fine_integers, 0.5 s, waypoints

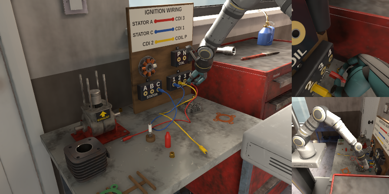R 593 -81 81, 54 34 -77, 0 -91 -41, 2, tips 15 28 90, 17 48 92, 6 38 52. Base. Camera -74 629 440, 75 -53 -39, -59 -81 -5
59258,-8126,8096,-26208,1645,-7747,177,1544,2844,9033,1716,4750,9177,561,3811,5190,0,0,0

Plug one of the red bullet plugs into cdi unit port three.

60156,-8068,7945,-26276,1492,-7767,0,1680,3681,8631,1744,3911,8658,559,3813,5179,5,1,0
